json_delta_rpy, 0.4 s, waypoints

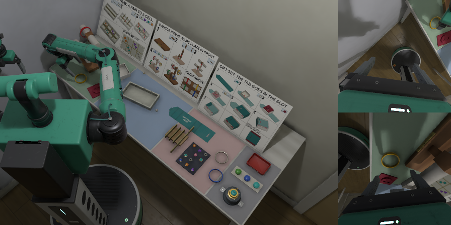R 614 72 91, -7 -42 -90, 97 -24 4, 89. L 419 300 296, 0 0 -100, 0 -100 0, 110. Base. Camera -542 -501 1456, 53 2 -85, 2 -100 -1

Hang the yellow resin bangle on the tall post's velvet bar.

{"right": {"position": {"x": -9.9, "y": -6.8, "z": -25.3}, "rotation": {"roll": -4.5, "pitch": 3.4, "yaw": 3.1}}, "left": {"position": {"x": 0.0, "y": -0.2, "z": 0.4}, "rotation": {"roll": 0.0, "pitch": -0.1, "yaw": 0.0}}}
